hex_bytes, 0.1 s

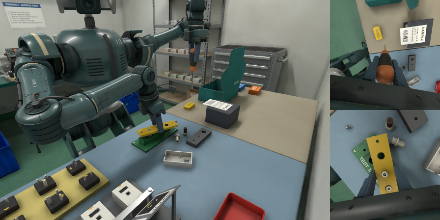R -32 354 592, 18 98 11, 48 0 -88, 41. L 128 142 826, -1 100 -1, 49 0 -87, 29. Base. Camera 413, 0 43 90, 100 1 0

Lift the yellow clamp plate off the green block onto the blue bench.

7F87F980281C7FC794B6E800800800800800800FFF800800800
